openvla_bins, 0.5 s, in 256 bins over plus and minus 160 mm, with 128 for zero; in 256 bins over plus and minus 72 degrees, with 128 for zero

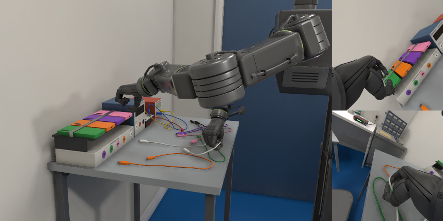R 184 144 1143, 12 99 7, -66 14 -73, 0, tips 14 35 91, 16 42 92, 6 37 54, -8 36 48, -18 35 44. L -132 -5 1030, -35 82 45, 74 54 -40, 6, tips 14 -26 90, 15 -52 91, 5 -36 62, -8 -34 56, -18 -33 50. Base. Camera 1255, 1 -97 -24

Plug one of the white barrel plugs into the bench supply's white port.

130 136 128 128 128 128 1 128 128 128 128 128 128 128 128 128 128 128 128 128 128 128 128 128 128 128 128 128 20 128 128 128 128 128 128 128 128 128 128 128 128 128 128 128 128 128 128
